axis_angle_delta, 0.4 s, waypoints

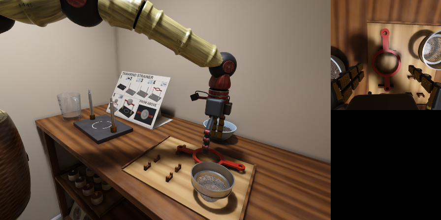R 609 -579 79, -1 1 -100, -99 -13 1, 132. Base. Camera 80 -757 384, 76 56 -32, 60 -80 3

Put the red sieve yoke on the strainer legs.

position: 0.0 0.3 0.1
base: 0.0 0.1 0.0
